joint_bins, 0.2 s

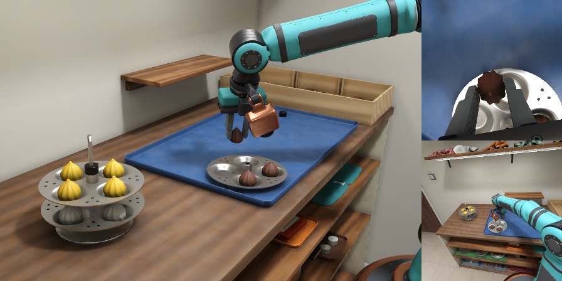R joints -43 -1 107 -15 71 -99, 525 364 89, 21 -13 -97, -54 -84 0, 33. Camera -189 1239 492, 63 -69 -35, -73 -69 3

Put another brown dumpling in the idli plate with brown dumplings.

123 123 137 128 125 129 73
